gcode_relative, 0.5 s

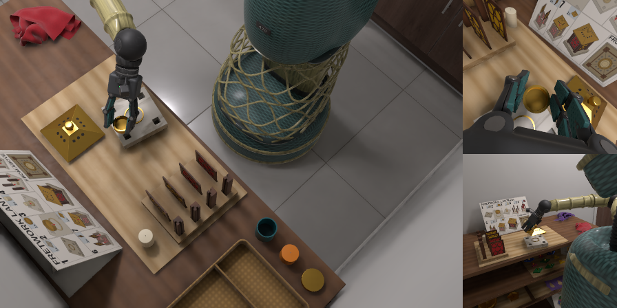R 771 -77 123, 60 29 -74, 44 -90 0, 50. Camera 1115 534 1506, -32 -21 -92, -65 76 6

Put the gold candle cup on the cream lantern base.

G91 G1 X-54.9 Y-17.7 Z-30.6 A0.0 B0.0 C0.0 S38.9
